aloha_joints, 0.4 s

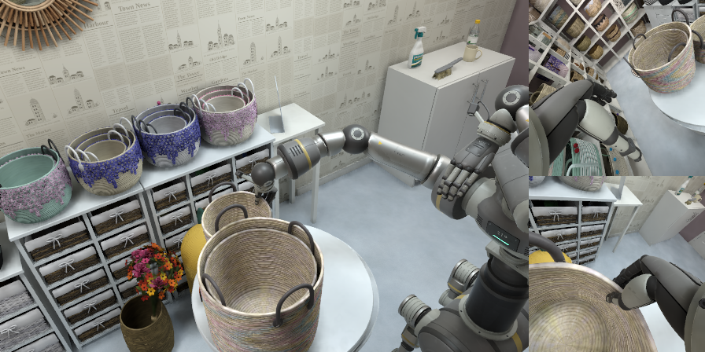R joints -33 126 31 58 97 -89 147, 623 -616 997, 28 -12 -95, -83 -52 -18, 1, tips 13 33 105, 18 47 106, 4 46 105, -11 41 102, -24 42 92. L joints 160 10 -66 93 103 -115 89, 429 -63 1352, 0 0 -100, -100 0 0, 81, tips 13 10 103, 18 -89 104, 3 -90 105, -11 -90 102, -24 -88 86. Torso joints 173. Camera 1154 306 1935, -41 -67 -61, -84 54 -3
[2.799, 0.173, -1.144, 1.629, 1.794, -2.008, 1.546, 1.00, 0.013, 0.010, 0.103, 0.018, -0.089, 0.104, 0.003, -0.090, 0.105, -0.011, -0.090, 0.102, -0.024, -0.088, 0.086, -0.583, 2.202, 0.534, 1.010, 1.688, -1.551, 2.570, 0.02, 0.013, 0.033, 0.105, 0.018, 0.047, 0.106, 0.004, 0.046, 0.105, -0.011, 0.041, 0.102, -0.024, 0.042, 0.092, 0.173]

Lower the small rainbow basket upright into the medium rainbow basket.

[2.794, 0.174, -1.146, 1.633, 1.793, -2.005, 1.547, 1.00, 0.013, 0.010, 0.103, 0.018, -0.089, 0.104, 0.003, -0.089, 0.105, -0.011, -0.090, 0.102, -0.024, -0.088, 0.086, -0.461, 2.124, 0.563, 1.094, 1.602, -1.617, 2.530, 0.00, 0.018, 0.068, 0.085, 0.016, 0.025, 0.095, 0.004, 0.036, 0.100, -0.010, 0.036, 0.100, -0.024, 0.042, 0.092, 0.174]
